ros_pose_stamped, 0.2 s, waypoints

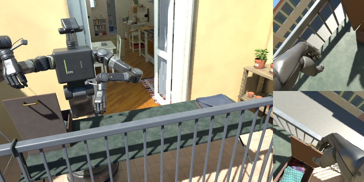R 481 -272 1264, -21 24 -95, 98 0 -22, 27, tips 15 26 124, 21 68 125, 4 68 125, -13 69 122, -28 70 109. L 433 91 977, 0 0 -100, -91 42 0, 21, tips 15 -29 124, 21 -65 125, 4 -64 125, -12 -65 122, -27 -67 109. Base. Camera 1563 -31 1623, -86 30 -42, 34 94 -4
right_pose: {position: {x: 0.4808, y: -0.2721, z: 1.2636}, orientation: {x: -0.708, y: -0.688, z: -0.010, w: 0.162}}
right_gripper: {position: 0.0269}
right_thumb: {thumb_x: 0.0150, thumb_y: 0.0259, thumb_z: 0.1242}
right_index: {index_x: 0.0213, index_y: 0.0678, index_z: 0.1253}
right_middle: {middle_x: 0.0038, middle_y: 0.0677, middle_z: 0.1254}
right_ring: {ring_x: -0.0126, ring_y: 0.0689, ring_z: 0.1220}
right_little: {little_x: -0.0279, little_y: 0.0701, little_z: 0.1090}
left_pose: {position: {x: 0.4332, y: 0.0914, z: 0.9773}, orientation: {x: 0.537, y: -0.843, z: 0.000, w: 0.002}}
left_gripper: {position: 0.0212}
left_thumb: {thumb_x: 0.0151, thumb_y: -0.0285, thumb_z: 0.1240}
left_index: {index_x: 0.0212, index_y: -0.0649, index_z: 0.1249}
left_middle: {middle_x: 0.0041, middle_y: -0.0645, middle_z: 0.1251}
left_ring: {ring_x: -0.0120, ring_y: -0.0649, ring_z: 0.1219}
left_little: {little_x: -0.0273, little_y: -0.0668, little_z: 0.1095}
base: {forward: 0.0000, left: 0.0000, turn_left: 0.000}

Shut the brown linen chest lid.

right_pose: {position: {x: 0.4966, y: -0.2725, z: 1.2586}, orientation: {x: -0.706, y: -0.690, z: -0.009, w: 0.158}}
right_gripper: {position: 0.0268}
right_thumb: {thumb_x: 0.0152, thumb_y: 0.0258, thumb_z: 0.1242}
right_middle: {middle_x: 0.0038, middle_y: 0.0678, middle_z: 0.1254}
right_little: {little_x: -0.0279, little_y: 0.0703, little_z: 0.1090}
left_pose: {position: {x: 0.4335, y: 0.0910, z: 0.9770}, orientation: {x: 0.537, y: -0.843, z: 0.002, w: 0.004}}
left_gripper: {position: 0.0214}
left_thumb: {thumb_x: 0.0151, thumb_y: -0.0287, thumb_z: 0.1241}
left_index: {index_x: 0.0211, index_y: -0.0657, index_z: 0.1248}
left_middle: {middle_x: 0.0044, middle_y: -0.0645, middle_z: 0.1249}
left_ring: {ring_x: -0.0120, ring_y: -0.0649, ring_z: 0.1218}
left_little: {little_x: -0.0272, little_y: -0.0669, little_z: 0.1095}
base: {forward: -0.0004, left: -0.0002, turn_left: 0.000}
